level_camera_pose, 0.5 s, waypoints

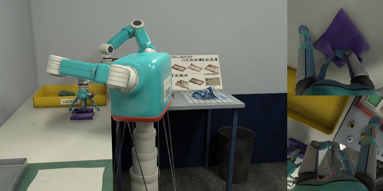R -230 413 1853, 1 100 0, 98 -1 -21, 26, tips 0 -20 123, 92 0 112, 0 19 124, -96 0 108. L -347 532 1637, 0 100 -1, 1 -1 -100, 6, tips 0 4 122, 82 0 119, 0 -15 121, -83 0 118. Base. Camera 573, 0 26 97, 100 0 0
R443603713501600500598499479026t500500500i500500500m500500500r500500500 L413633659500600499501499400006t500500500i500500500m500500500r500500500 B500500500

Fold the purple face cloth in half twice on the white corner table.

R443603713501600499598499478026i504500497 L414633661500600499501499400031t500518501i513500490m500493502r487500491
